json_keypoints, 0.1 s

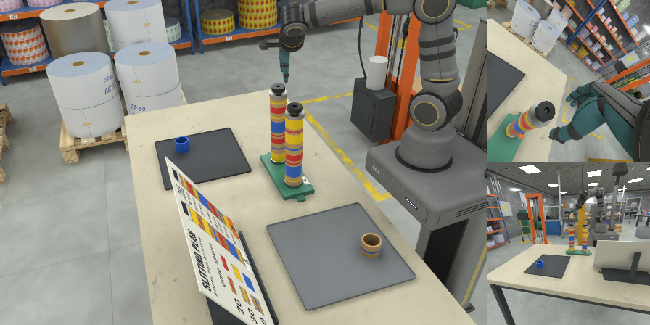R 338 -306 1113, 1 0 -100, -35 -94 0, 56, tips 13 5 104, 18 73 105, 3 74 105. Base. Camera 824 749 1646, -25 -77 -59, -94 35 -5
{"arm": {"points": [337.0, -305.7, 1233.0, 351.1, -270.4, 1113.0, 324.1, -341.8, 1113.1], "thumb": [12.8, 4.7, 104.5], "index": [17.7, 73.4, 105.2], "middle": [3.0, 73.8, 105.0]}, "base": [0.0, 0.0, 0.000]}

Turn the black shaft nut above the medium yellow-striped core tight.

{"arm": {"points": [307.4, -278.8, 1270.0, 321.3, -243.5, 1149.9, 294.2, -314.7, 1150.0], "thumb": [12.6, 4.8, 104.5], "index": [17.3, 74.0, 105.7], "middle": [3.1, 73.9, 104.9]}, "base": [0.1, 0.2, 0.000]}
